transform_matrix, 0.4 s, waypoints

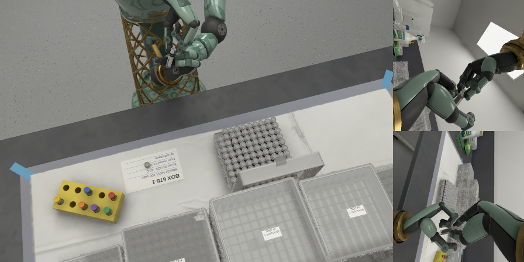R 453 -12 177, 37 -46 -81, 77 64 -1, 0, tips 11 31 103, 14 47 105, 6 38 53. L 476 -15 181, 42 -37 83, -33 -91 -24, 15, tips 11 -4 102, 18 -28 58, 5 -34 55. Camera 891 -72 705, -43 10 -90, 26 97 -2
right matrix: -0.523 0.768 0.371 0.453 0.615 0.641 -0.459 -0.012 -0.590 -0.012 -0.807 0.177; gripper: 0.000; thumb: 0.011 0.031 0.103; index: 0.014 0.047 0.105; middle: 0.006 0.038 0.053
left matrix: -0.844 -0.334 0.419 0.476 0.178 -0.912 -0.369 -0.015 0.506 -0.237 0.829 0.181; gripper: 0.015; thumb: 0.011 -0.004 0.102; index: 0.018 -0.028 0.058; middle: 0.005 -0.034 0.055

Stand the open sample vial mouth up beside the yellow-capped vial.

right matrix: -0.523 0.768 0.370 0.453 0.616 0.641 -0.459 -0.012 -0.589 -0.012 -0.808 0.177; thumb: 0.016 0.045 0.098; index: 0.016 0.033 0.099; middle: 0.006 0.037 0.053
left matrix: -0.844 -0.333 0.420 0.476 0.177 -0.913 -0.368 -0.015 0.506 -0.237 0.829 0.181; gripper: 0.014; thumb: 0.012 -0.008 0.103; index: 0.016 -0.037 0.059; middle: 0.005 -0.034 0.054
